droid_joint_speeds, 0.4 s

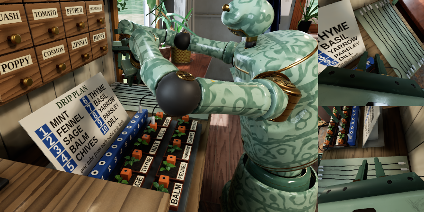R joints 122 25 -80 41 -89 112 -108, 724 -150 166, -5 68 -73, 100 7 0, 21. L joints 130 40 -87 107 -103 74 -1, 611 59 168, 33 -51 -80, -79 -61 6, 21. Torso joints 84. Base. Camera 381 845 463, 15 -88 -44, -99 -17 -1

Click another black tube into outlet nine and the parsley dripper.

[-0.03, 0.05, 0.01, 0.12, -0.01, -0.07, 0.03, 0.81, 0.04, -0.03, 0.00, 0.13, -0.04, 0.05, 0.18, 0.81, 0.000, 0.000, 0.000, 0.000]
